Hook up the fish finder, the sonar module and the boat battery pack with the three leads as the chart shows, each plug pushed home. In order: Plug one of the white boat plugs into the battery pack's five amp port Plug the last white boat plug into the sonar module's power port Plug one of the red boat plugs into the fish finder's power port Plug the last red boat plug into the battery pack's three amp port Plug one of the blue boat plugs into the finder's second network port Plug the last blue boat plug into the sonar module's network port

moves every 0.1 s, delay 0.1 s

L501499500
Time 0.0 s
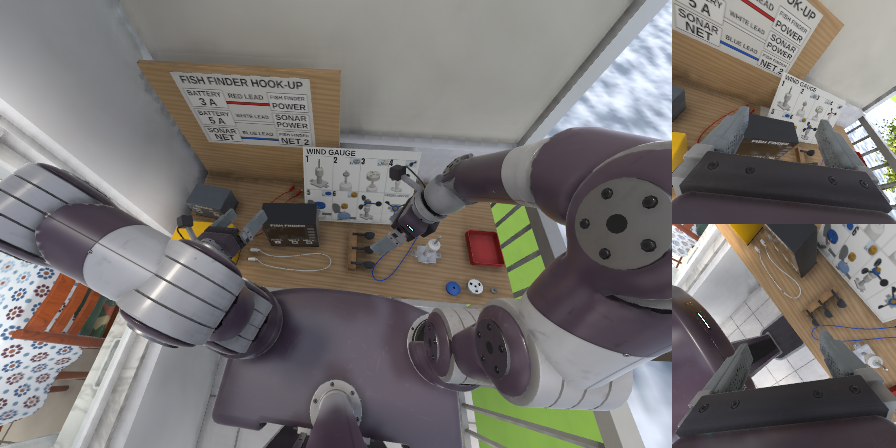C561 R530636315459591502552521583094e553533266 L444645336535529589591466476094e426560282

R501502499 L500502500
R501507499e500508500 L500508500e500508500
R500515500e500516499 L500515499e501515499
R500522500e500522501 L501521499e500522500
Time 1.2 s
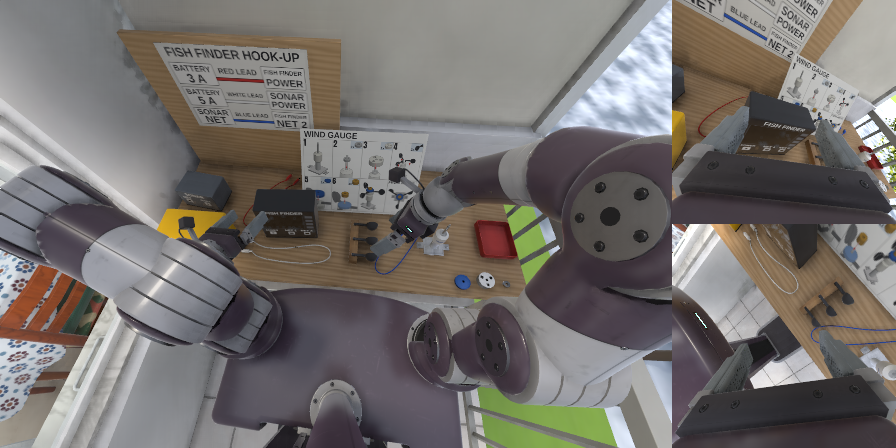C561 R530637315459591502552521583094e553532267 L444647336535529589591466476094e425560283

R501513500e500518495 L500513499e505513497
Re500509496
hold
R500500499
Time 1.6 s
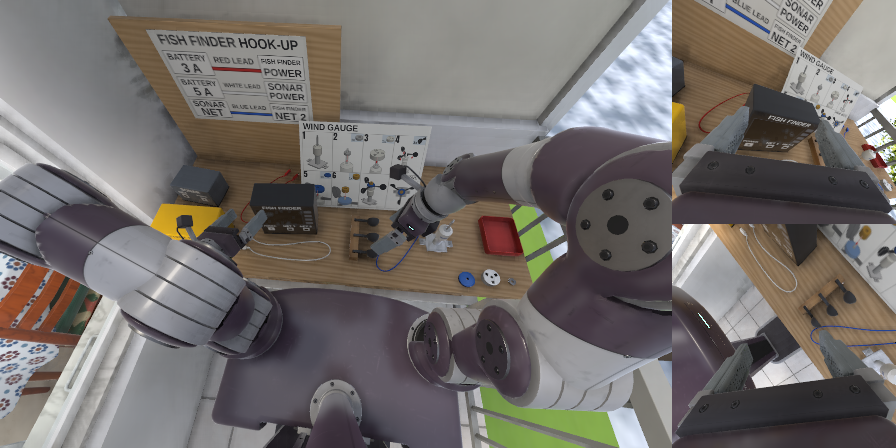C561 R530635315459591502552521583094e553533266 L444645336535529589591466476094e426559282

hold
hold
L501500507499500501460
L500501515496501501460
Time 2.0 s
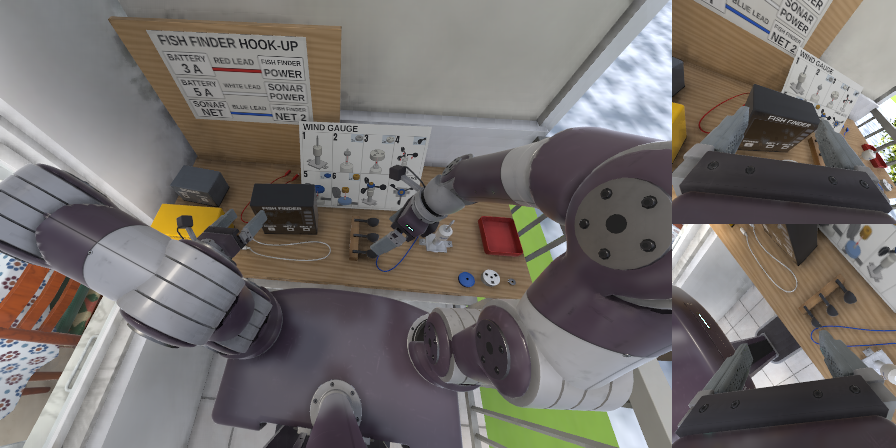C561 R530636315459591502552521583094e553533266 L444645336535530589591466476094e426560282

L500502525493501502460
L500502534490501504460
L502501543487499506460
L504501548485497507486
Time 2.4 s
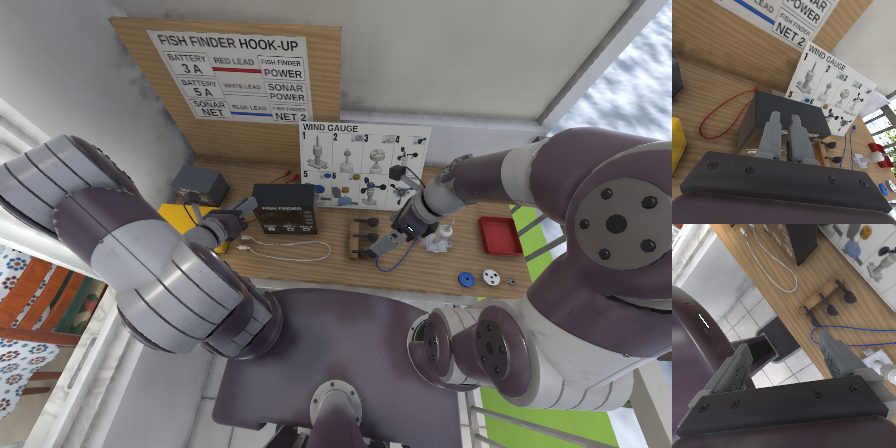C561 R530636315459591502552521583094e553533266 L443647349535542584592467478000e432556289

L508500546484494508500
L511499543482491508500
L515499538481488508500
L517501533481487508500
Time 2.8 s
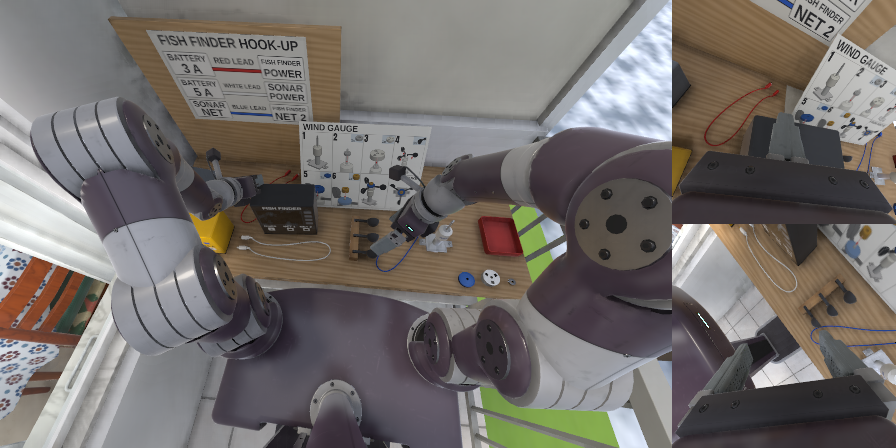C561 R530636315459591502552521583094e553533266 L446648368522565573596474495000e445550295

L519503528482486507500
L520505525482486507500
L518507520484487505500
L515508517487489504500
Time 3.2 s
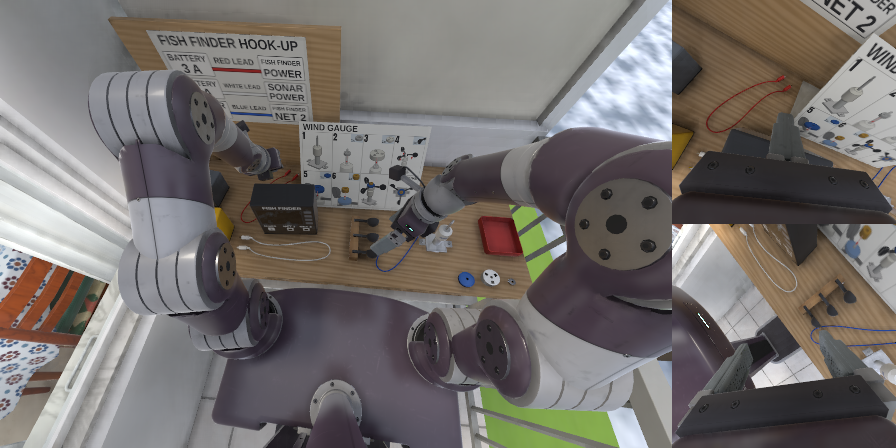C561 R530636315459591502552521583094e553533266 L454650380501584554597486520000e455547304

L514508515488490503500
L516508514488490502500
L517508513488490502500
L513507510491492502500
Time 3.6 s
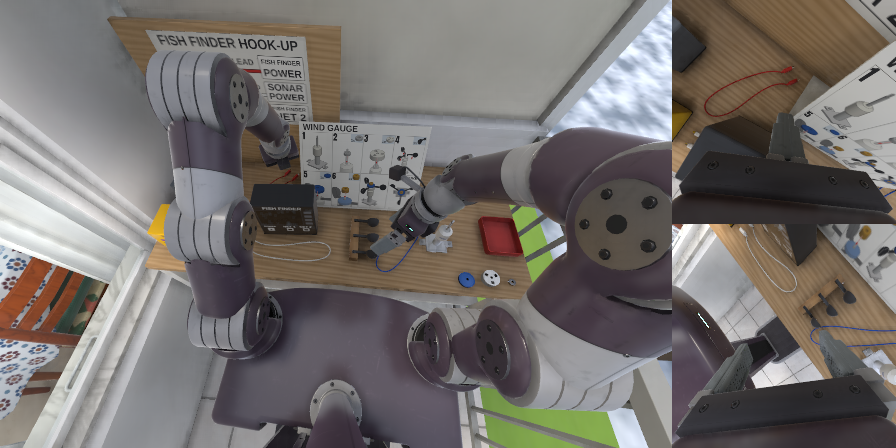C561 R530636315459591502552521583094e553533265 L461655386490593536593496537000e462549317

L509504506494494501500
L505501502
hold
hold
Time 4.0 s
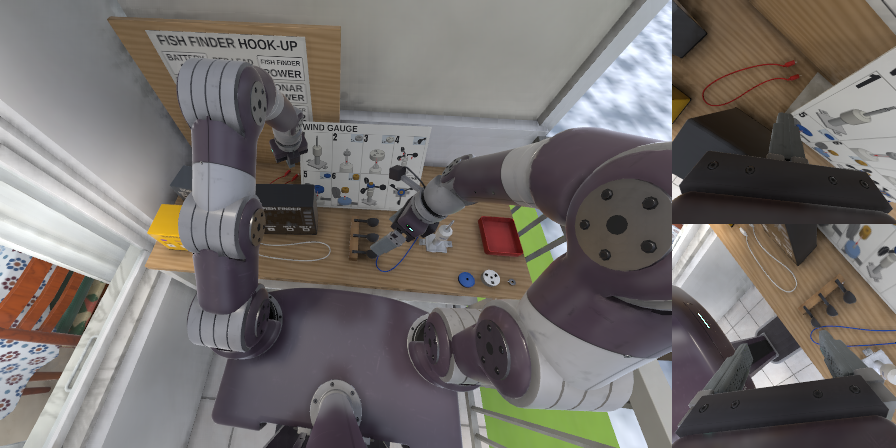C561 R530636315459591502552521583094e553533265 L464656389486595528590500544000e466554322

hold
hold
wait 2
L499498499
hold
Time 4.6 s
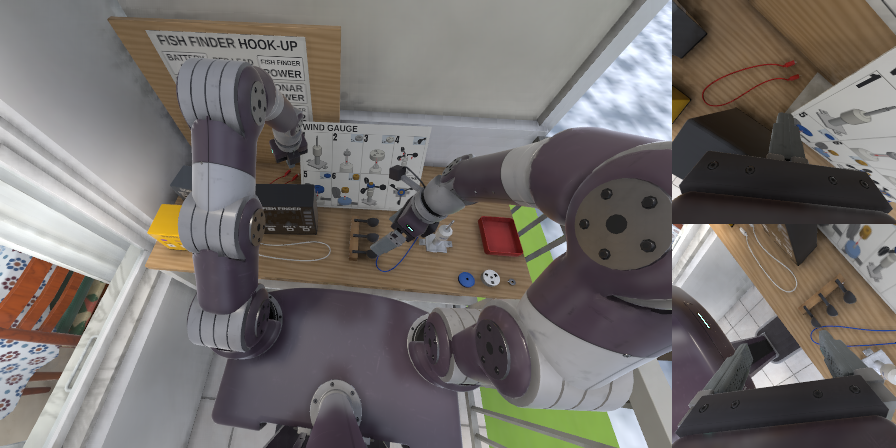C561 R530636315459591502552521583094e553533266 L464656389486595528590500544000e466554322

L500499499
hold
hold
B499502500
B498509501
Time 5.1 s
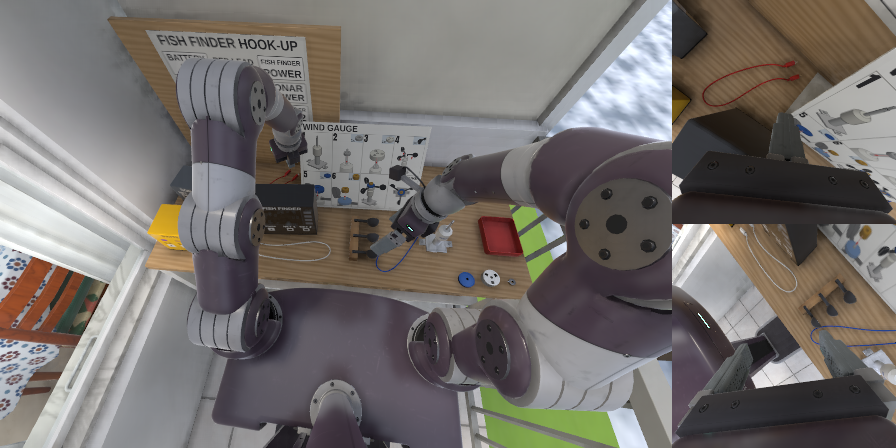C561 R530636315459591502552521583094e553533266 L464656389486595528590500544000e465554322

B496520501
B494531502
B492540502
B490548503
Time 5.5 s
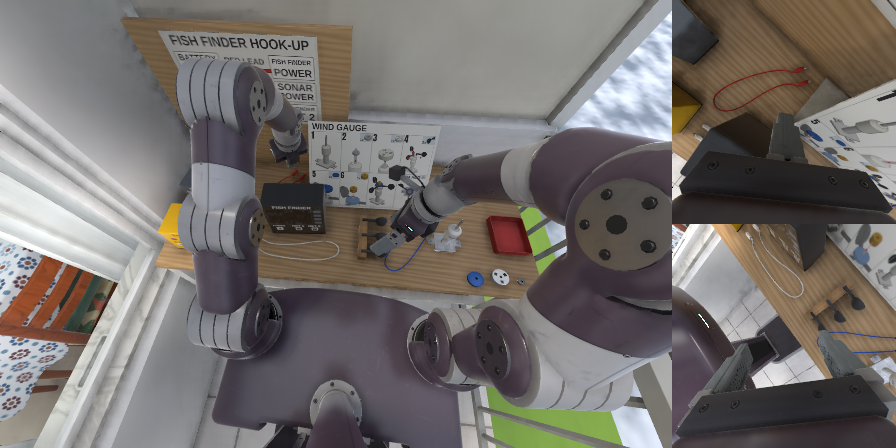C561 R529636315459591502552521583094e554533266 L463656389486595528590500544000e466554323

B488555503
B487560504
B486564504
B486567504
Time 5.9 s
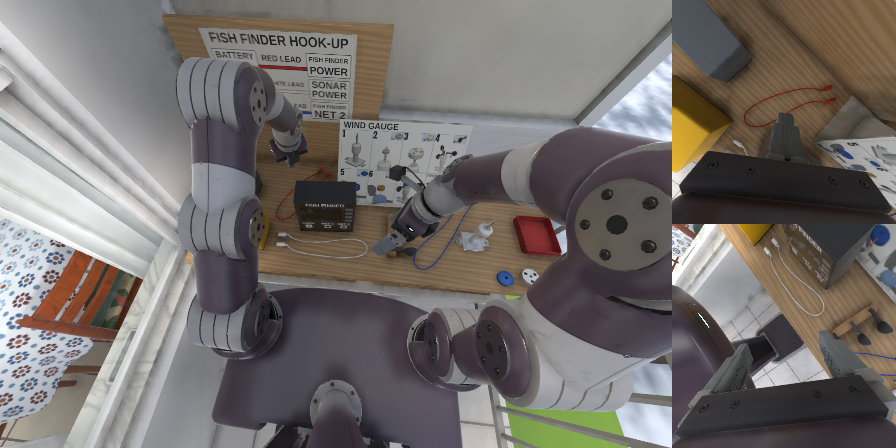C561 R530636315459591502552521583094e556533266 L463656389486595528590500544000e469554323

B486567504
B486565504
B487561504
B489557503
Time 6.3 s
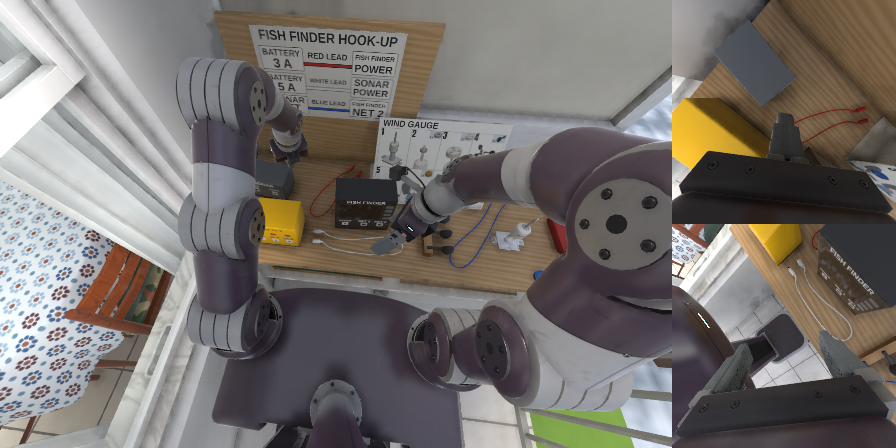C561 R530636315459591502552521583094e557533266 L464656389487595528590500544000e470554322

B490551503
B491542503
B493533502
B495524501
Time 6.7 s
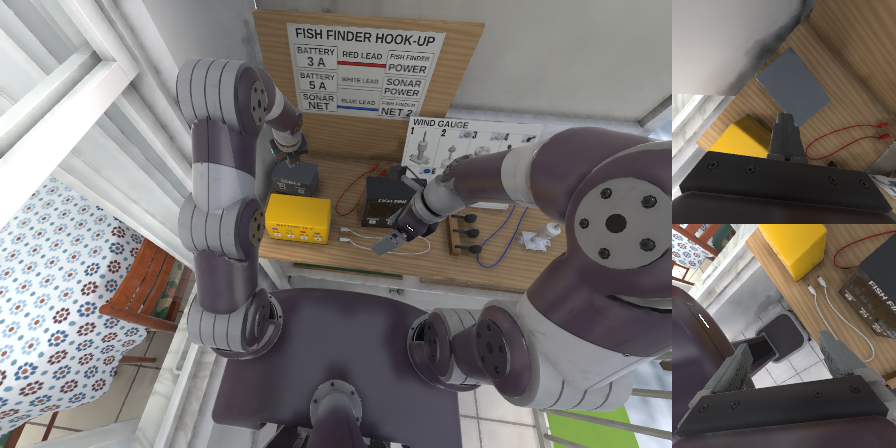C561 R531636315459591502552521583094e556533266 L464656389487595528590500544000e469554322

B497513501
hold
hold
hold
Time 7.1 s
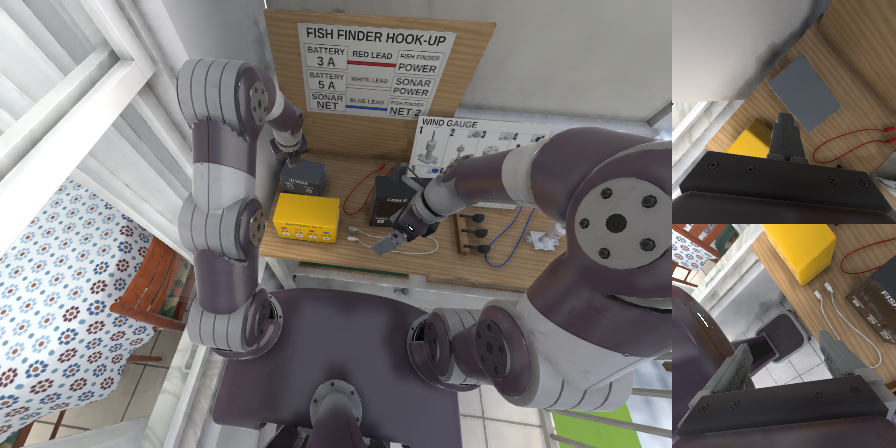C561 R531636315459591502552521583094e553533266 L464656389487595528590500544000e466554322

hold
hold
L500505499
L502513499
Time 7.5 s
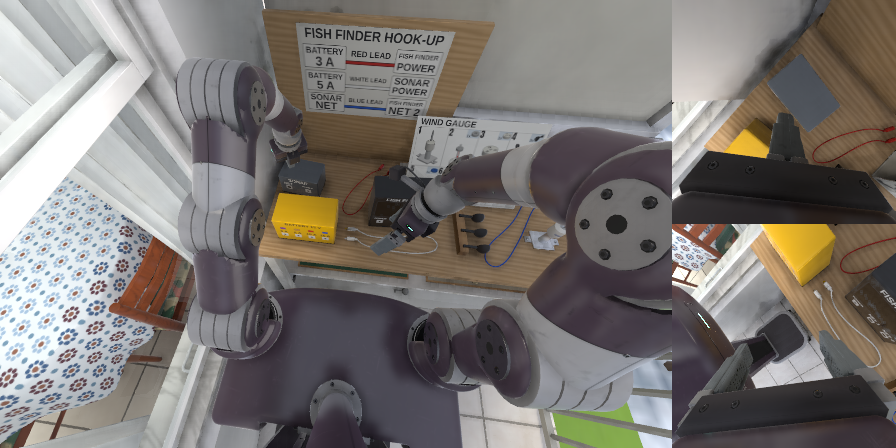C561 R530636315459591502552521583094e553533266 L464656389487595528590500544000e466554322

L502520499
L500524498
L499521498
L498514499
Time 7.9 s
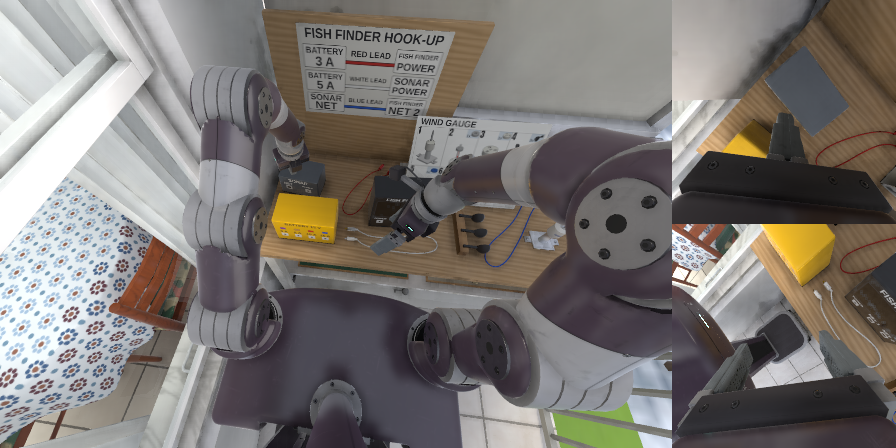C561 R530636315459591502552521583094e552533266 L464666388486595528590500544000e466558326

L499507499
hold
hold
hold
hold
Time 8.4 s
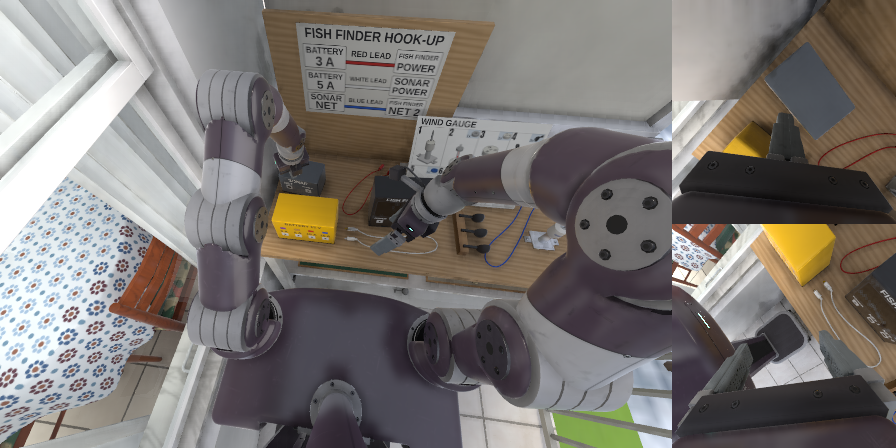C561 R530636315459591502552521583094e553533266 L464669389487595528590500544000e466561328

L500505498498500499500
L500513497496500498500
L500522496494500497500
L501530495492500496500
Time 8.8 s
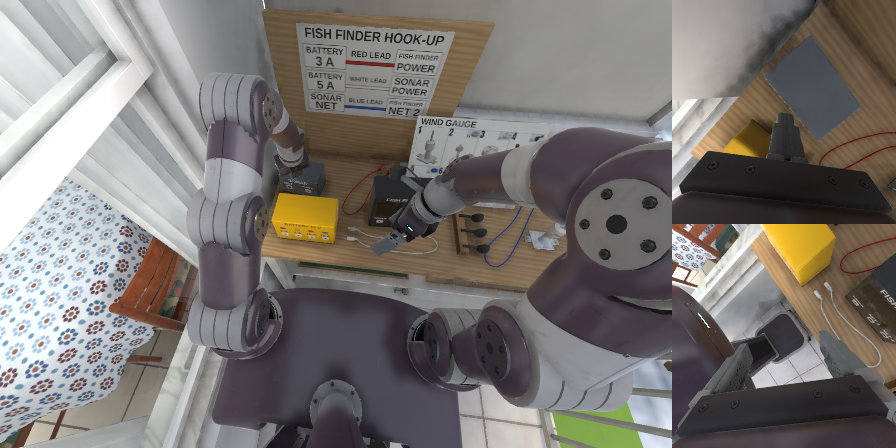C561 R530636315459591502552521583094e553533266 L464673388488596524590500544000e466562330

L501532496493500496500
L501530498494500497500
L501523501
L502517504
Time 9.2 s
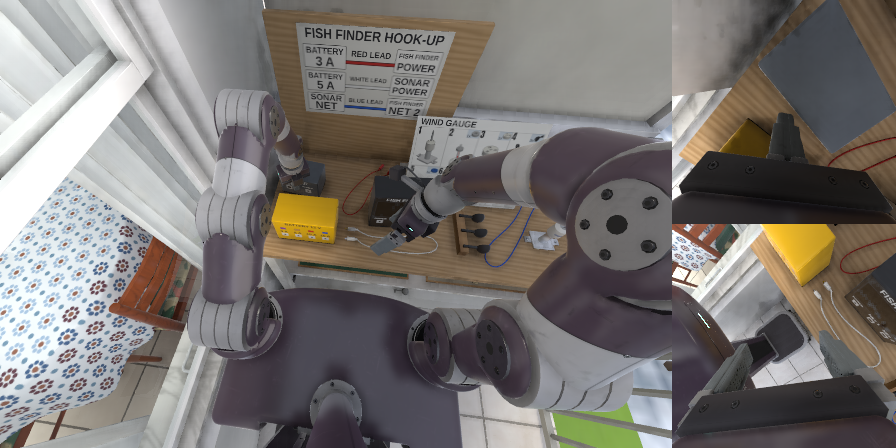C561 R530636315459591502552521583094e553533265 L464686387493599514590500544000e465573336

L503510508502500500500
L504505512504500501500
L506503520507500503500
L507503527508500504500
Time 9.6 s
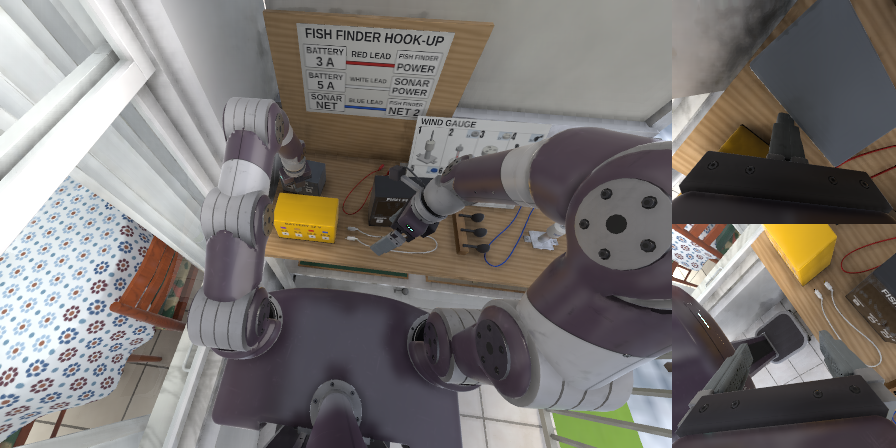C561 R530636316459591503552521583094e553533267 L465690391492598517590500544000e466578341

L508502529509501504500
L509501529510501504500
L509499528510500503500
L508498527509500503500
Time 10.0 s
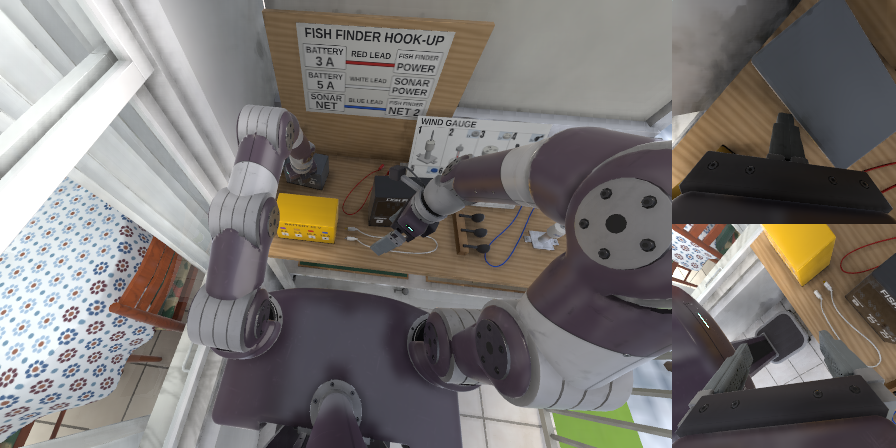C561 R530636315459591502552521583094e553533266 L468692401485595528590501544000e469583341

L507497526508501503500
L507497522507501502500
L506497518506500501500
L505496513505500501500
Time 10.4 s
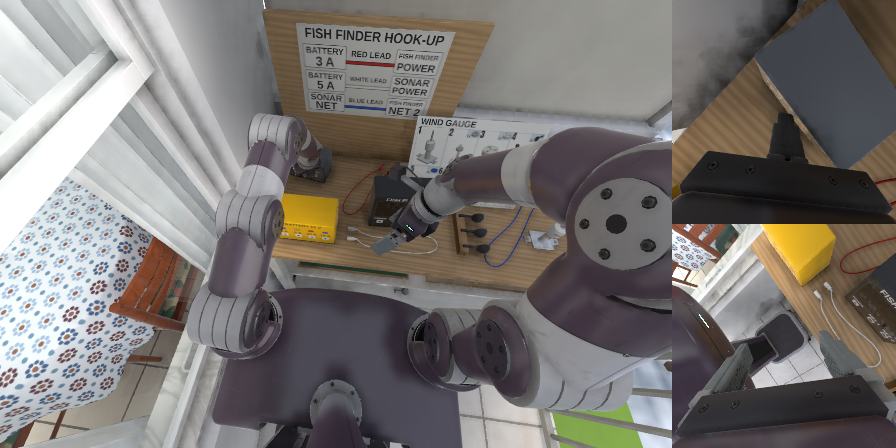C561 R530636315459591502552521583094e553533266 L470692410481591536590501544000e472588342

L503496508
hold
hold
L502496504
L502496506
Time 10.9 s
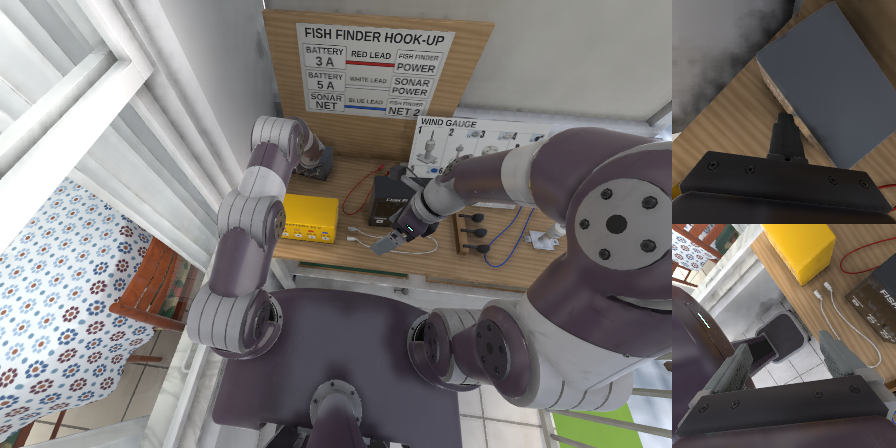C561 R530636315459591502552521583094e553533266 L470692412480590538590501544000e473590342

L502496509
L502496510
L502496509
L502496508
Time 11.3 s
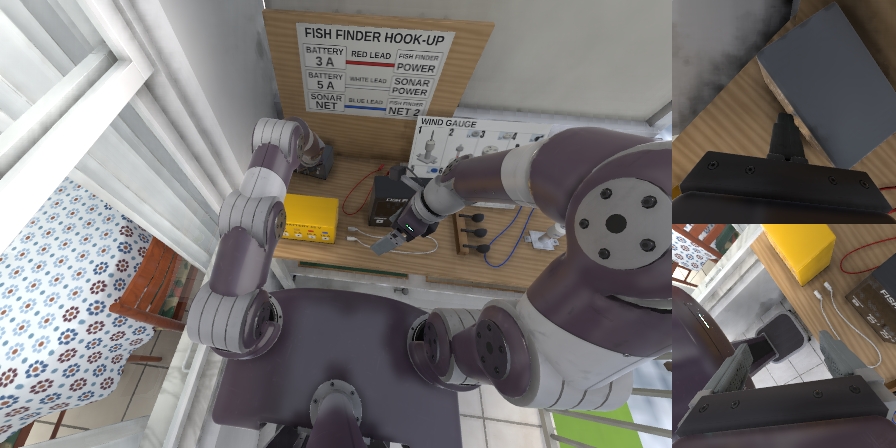C561 R530636315459591502552521583094e553533266 L471692414480590538590501544000e473592343

L500498498
hold
L500498496500500500500
L500498499
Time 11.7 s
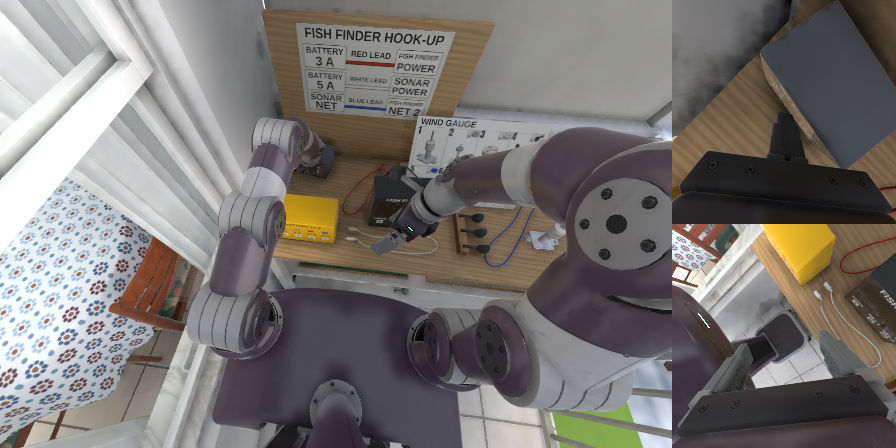C561 R530636315459591502552521583094e553533265 L471692414481590539590500544000e473591342

hold
hold
L501498500501501500500
L501498502
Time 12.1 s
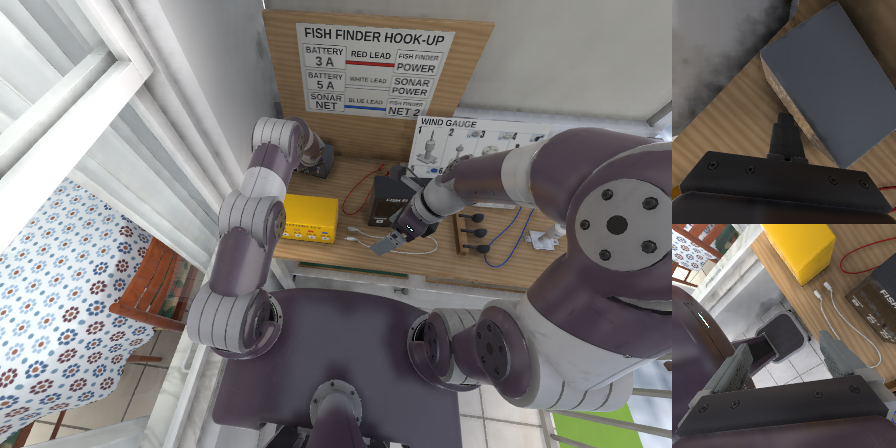C561 R530636315459591502552521583094e553533265 L471692414481590539590501544000e473591342

L501498504
L500499504
L500498505
L501498507
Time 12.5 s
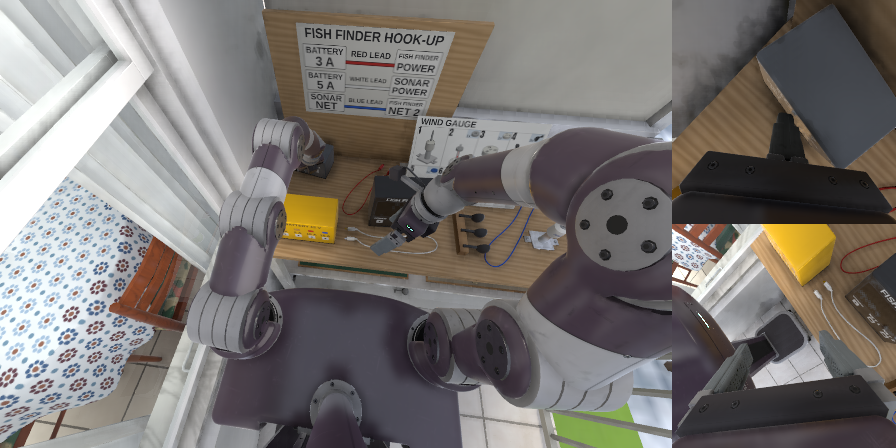C561 R530636315459591502552521583094e553533266 L471692415481590539590501543000e473592343

L501499509
L501499509
L501498510
L502498510
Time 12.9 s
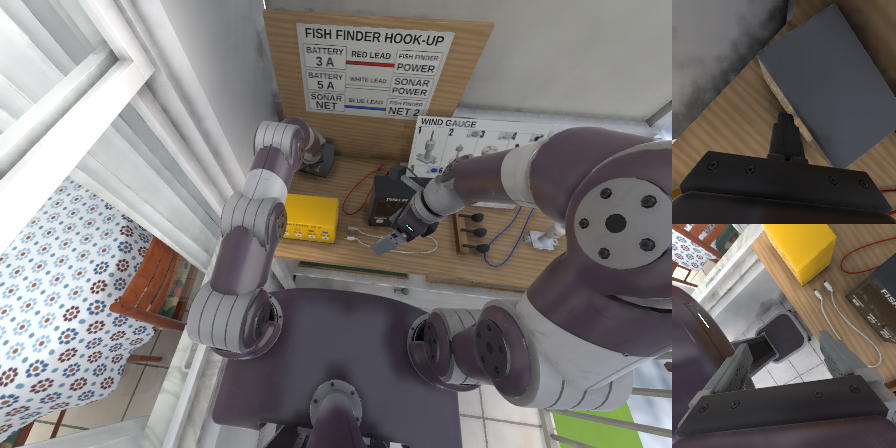C561 R530636315459591502552521583094e553533267 L471692417480590538590501544000e473594344

L500500501501500500500
L500499500
hold
hold
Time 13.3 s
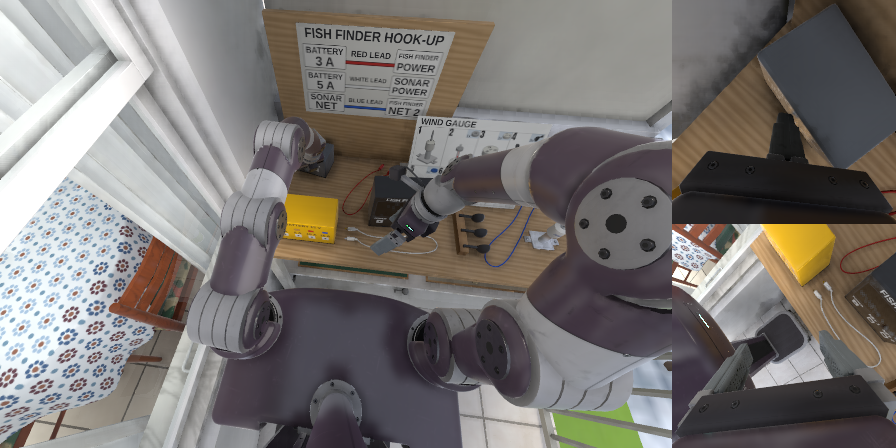C561 R530636315459591502552521583094e553533266 L471692416480590538590502544000e473593343

hold
hold
L503498498501500499500
L506498495
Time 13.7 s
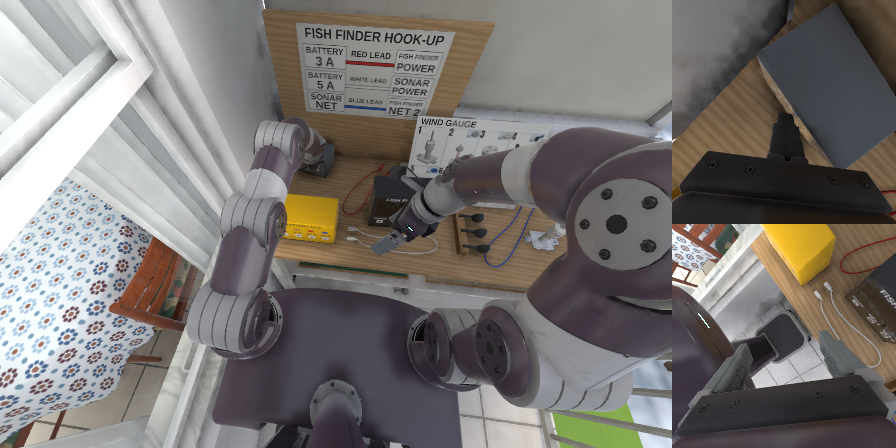C561 R530636315459591502552521583094e553533266 L471692416480590538590501544000e473593343

L513498491
L520499488
L524499489
L523499493
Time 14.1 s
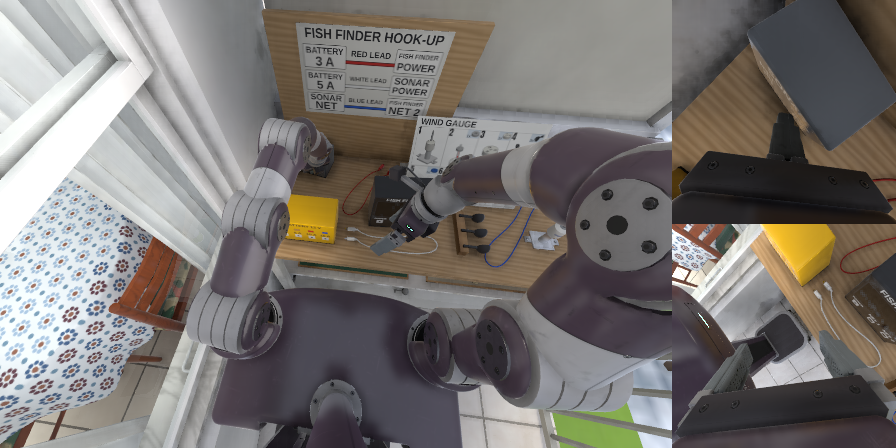C561 R530636315459591502552521583094e553533265 L477692413481590539590500544000e476591342

L519499499
L514499504
L511499508
L512499511501501499500
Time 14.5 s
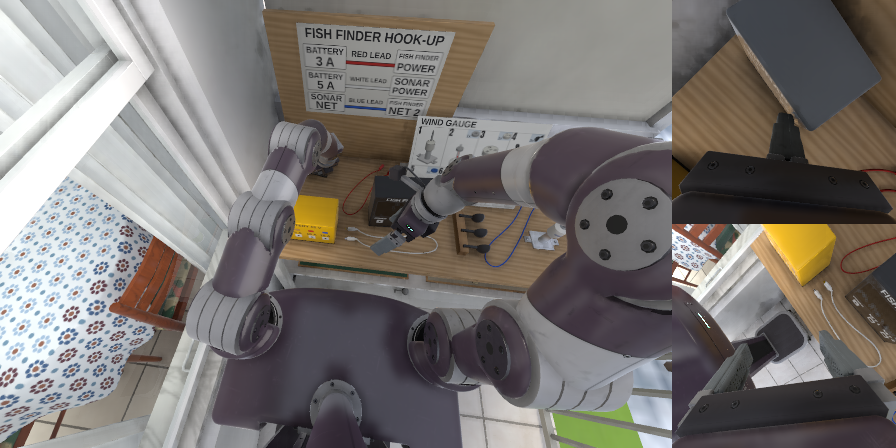C561 R530636315459591502552521583094e553533266 L485691413480590538589501545000e481592341

L513499513
L513499514
L509499511
L506499510
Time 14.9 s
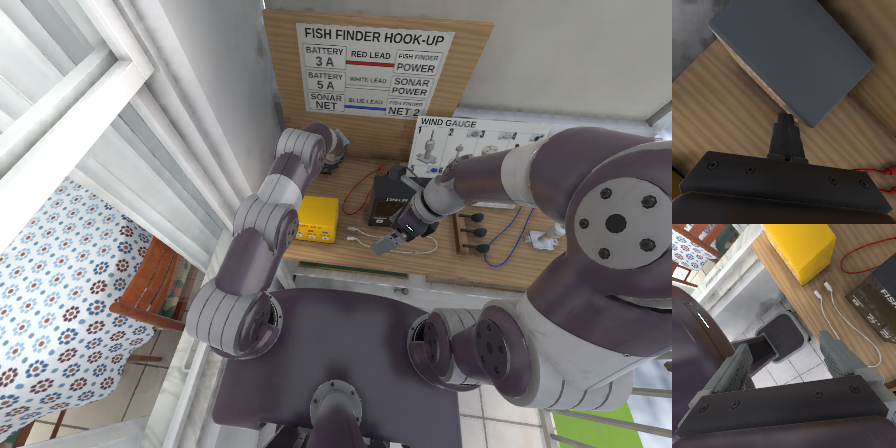C561 R530636315459591502552521583094e553533266 L489691416480590538589501545000e483597342

hold
hold
hold
hold
R503506504500501500460 L499497499501501500500
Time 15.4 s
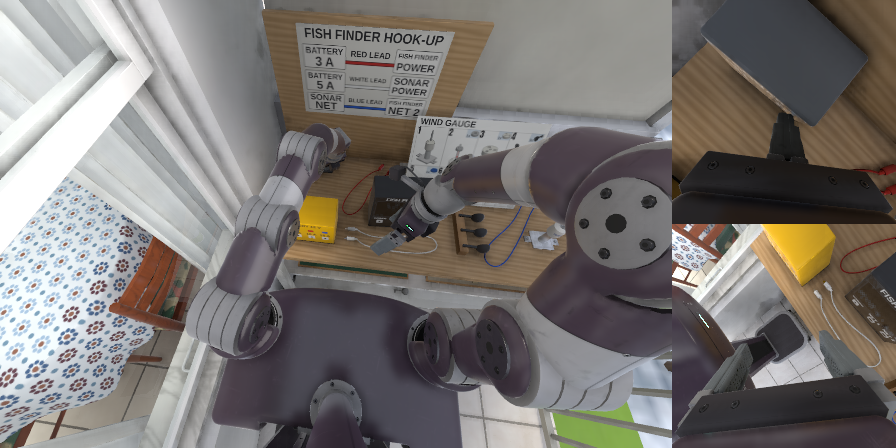C561 R530636315459591502552521583094e552533266 L490691418481590538590501544000e484599342

R507513509501502500460 L498494495501502500500
R513523516502503500460 L498487486500505500500
R519532520504505500481 L498480477499509500500
R526538521506507502500 L499473469500515499500
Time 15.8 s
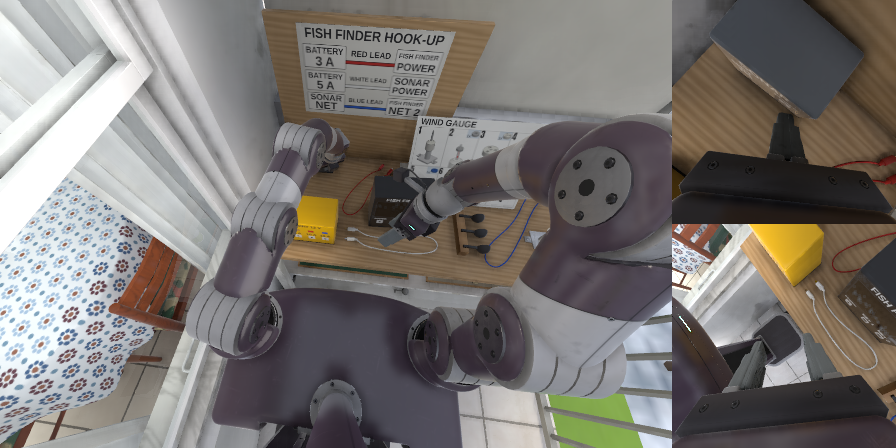C561 R534644320459591505555520581042e554535272 L490687414483590540592500539000e483593340

R533538517508509503500 L499469463500520498500
R539534508509511503500 L499466458501523498500
R542529500511512503500 L498466454502525498500
R536521495511511504500 L499469452503524498500
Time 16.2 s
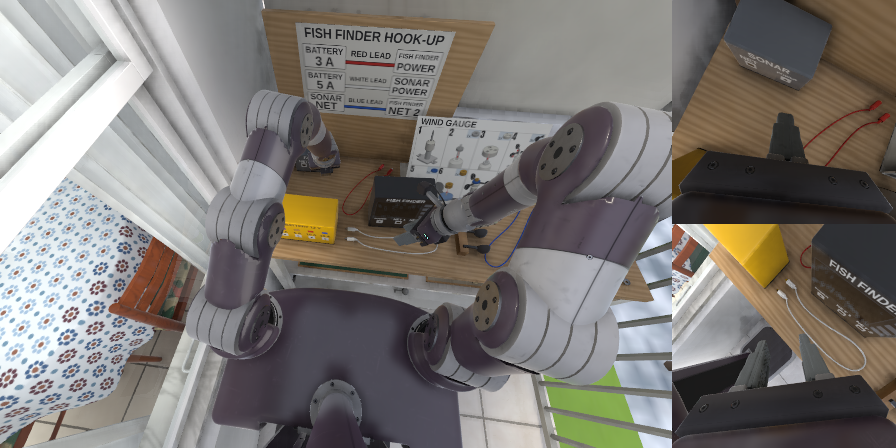C561 R548659326455587520564516575042e563544287 L490674398498589545599497510000e479571331

R529514493510509504500 L499472450503522498500
R520508494507506503500 L499476450503520498500
R512504496504504502500 L499479450504519498500
R506501498502503501500 L499481452505517498500
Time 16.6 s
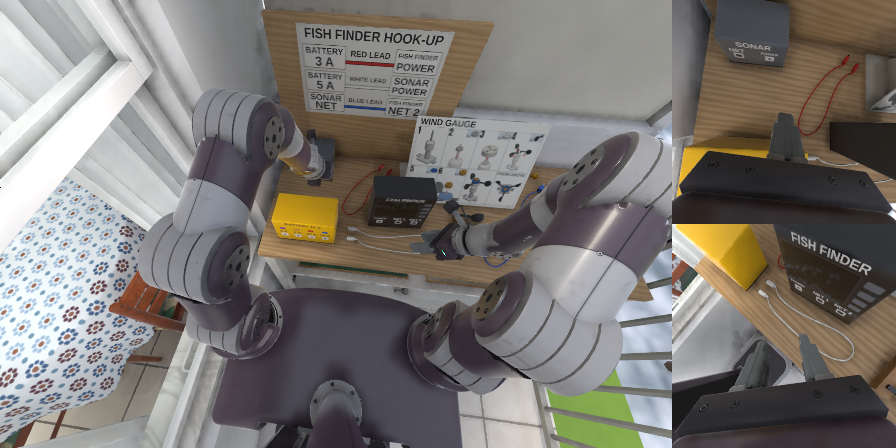C561 R559665325453580536571511569042e574552287 L490662379516586549597495478000e471558313

L499484456505514498500
R500499500501500499500 L500486459504512498500e488491460
L501487458504512499500e492483471
L502486453506513499500e493474478
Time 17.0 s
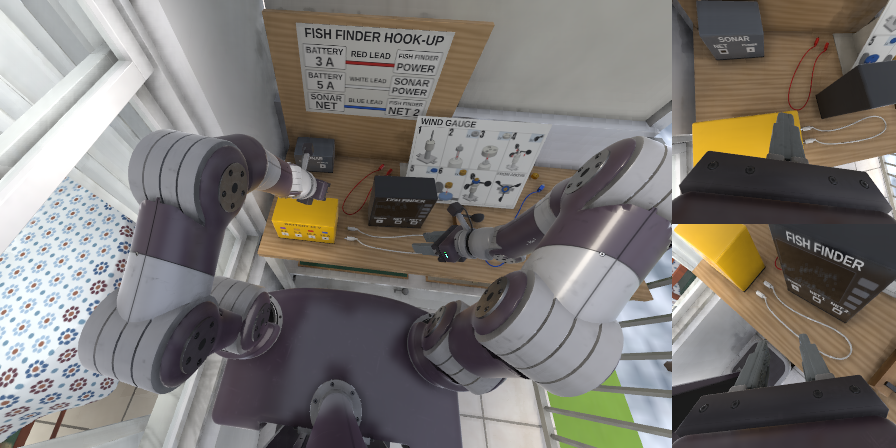C561 R560665325453580538572510568042e575553286 L491655361528581551591495458000e464555291

L501485453507512499500
L500485457508511499500
L501489463506509499500
L501494475503506499500
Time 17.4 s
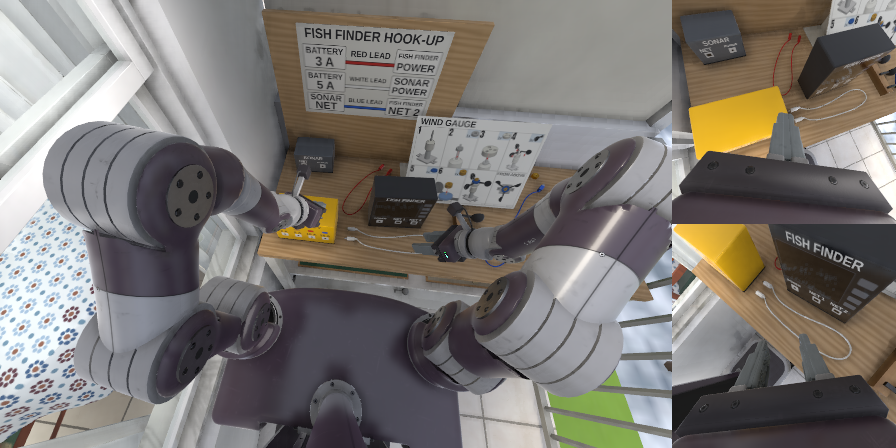C561 R560665325453580538572510568042e575553286 L491649341537575554582500443000e462544281

L501497486502504499500
L500499494
hold
hold
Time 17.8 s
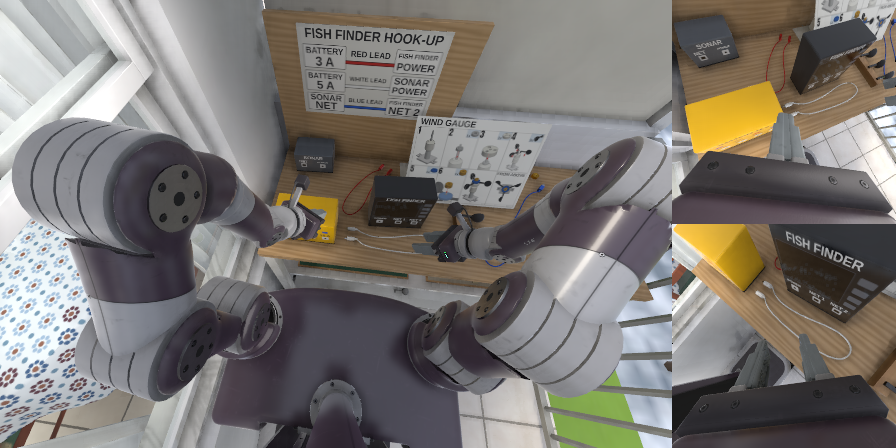C561 R560665325453580538572510568042e575553286 L492648336541574554580501439000e461541278

hold
hold
R499499499
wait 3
B499500505
B497499515
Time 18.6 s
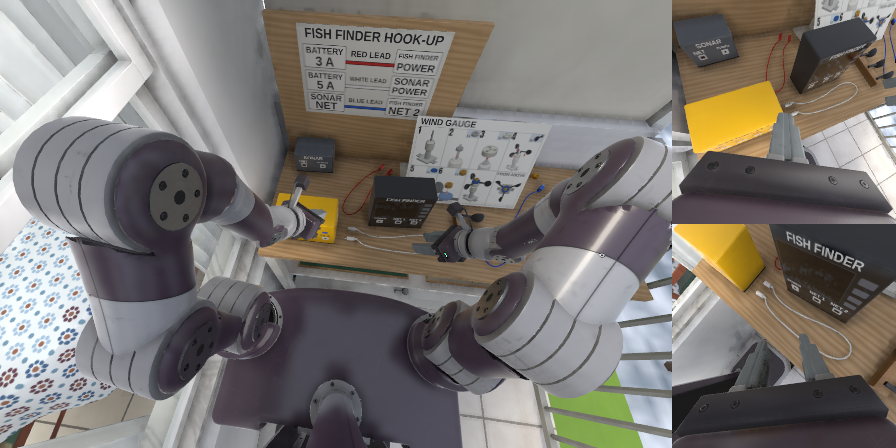C561 R560665325453580538572510568042e575553286 L492648336541574554580500439000e461541278

B495498527
B494498539
B492497550
B490497559
